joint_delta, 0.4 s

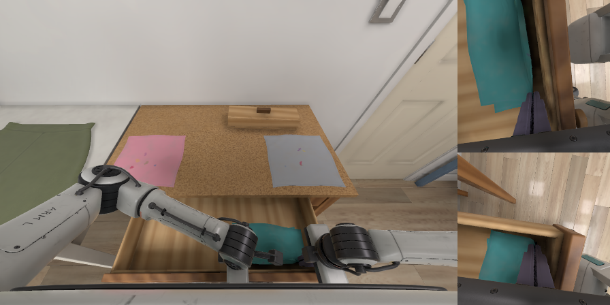R joints 52 64 -106 137 -140 72 -6, 210 -233 696, 0 0 -100, -100 0 0, 2. L joints 58 7 -107 113 52 -85 23, 209 -20 694, 0 0 -100, -100 0 0, 2. Torso joints 336. Base. Head 0 50. Camera 147 0 1301, 64 0 -77, 0 -100 0

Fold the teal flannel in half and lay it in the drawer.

R500500500500500500500499 L500497502494504496502510 E501500
